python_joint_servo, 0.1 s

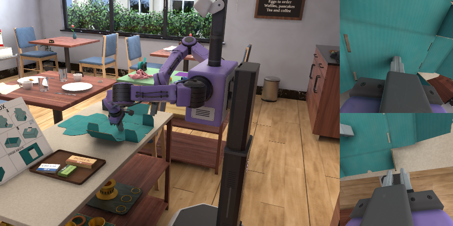R joints 117 34 54 126 -74 -71 105, 404 -99 90, 17 1 -98, 5 -100 0, 23. L joints 91 28 64 83 -54 -53 61, 544 42 16, 3 -41 -91, 4 -91 41, 0. Torso joints 715. Base. Camera -261 1392 722, 33 -87 -36, -93 -37 3
right.servo_j([2.049, 0.600, 0.938, 2.202, -1.290, -1.232, 1.829])
right.gripper.move(0.023)
left.servo_j([1.590, 0.488, 1.125, 1.457, -0.942, -0.929, 1.062])
left.gripper.move(0.000)
torso.move(0.715)
base.move(0.000, 0.000, 0.000)

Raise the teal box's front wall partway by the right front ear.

right.servo_j([1.976, 0.580, 0.919, 2.168, -1.376, -1.201, 1.842])
right.gripper.move(0.011)
left.servo_j([1.576, 0.479, 1.122, 1.443, -0.945, -0.924, 1.055])
